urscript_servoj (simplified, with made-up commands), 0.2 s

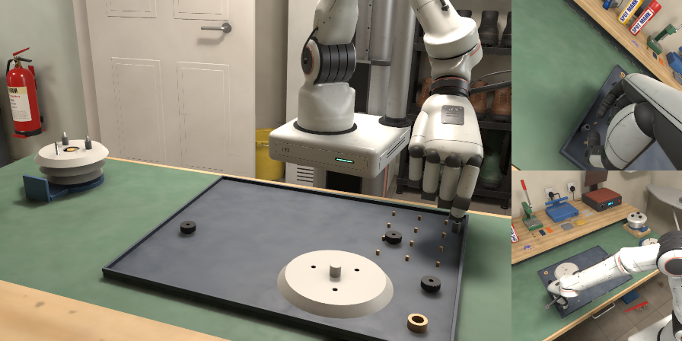R joints -49 15 115 -57 31 67, 490 410 868, 0 0 -100, 97 25 0, 15, tips 24 41 155, 25 93 156, 9 61 105, -14 57 94, -30 56 85. Torso joints 440. Base. Camera 1359 527 1263, -81 -46 -36, -50 87 0
servoj([-0.8573, 0.2590, 2.0068, -0.9897, 0.5403, 1.1615])
rq_move(227)
set_thumb([0.024, 0.041, 0.155])
set_index([0.025, 0.093, 0.156])
set_middle([0.009, 0.061, 0.105])
set_ring([-0.014, 0.057, 0.094])
set_little([-0.030, 0.056, 0.085])
set_torso([0.440])
set_base([0.000, 0.000, 0.0000])

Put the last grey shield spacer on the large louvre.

servoj([-0.8593, 0.2664, 2.0085, -1.0031, 0.5351, 1.1801])
rq_move(230)
set_thumb([0.024, 0.043, 0.155])
set_index([0.025, 0.090, 0.156])
set_middle([0.009, 0.062, 0.104])
set_base([0.000, 0.000, -0.0001])
